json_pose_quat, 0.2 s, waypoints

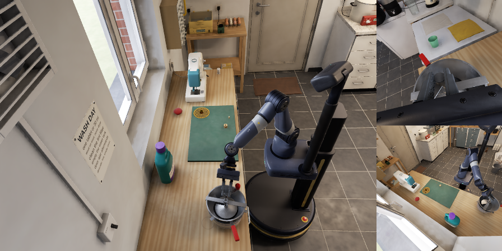R 409 490 228, 7 81 -58, 100 -9 0, 21. Base. Camera 374 1144 1371, 19 -69 -70, -98 -16 -10
{"arm": {"position": [0.409, 0.490, 0.228], "rotation": [0.310, -0.655, -0.600, -0.339], "gripper": 0.021}, "base": [0.000, 0.000, 0.000]}

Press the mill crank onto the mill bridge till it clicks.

{"arm": {"position": [0.409, 0.491, 0.227], "gripper": 0.000}}
